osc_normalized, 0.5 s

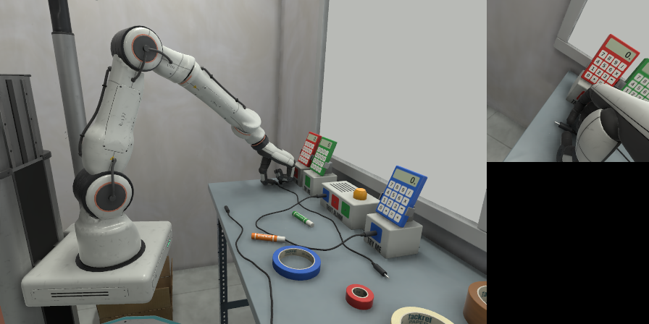R 553 367 -3, -1 11 -99, 98 21 1, 6, tips 24 47 154, 25 87 156, 9 62 105, -14 57 94, -30 55 84. Base. Camera 381 -712 401, 4 96 -27, 100 -4 0

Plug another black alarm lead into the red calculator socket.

[0.004, 0.002, -0.013, 0.000, 0.000, 0.000, 1.00, 0.000, 0.027, -0.002, 0.003, -0.045, 0.006, 0.000, 0.000, 0.000, 0.000, 0.000, 0.000, 0.000, 0.000, 0.000, 0.000, 0.000, 0.000]
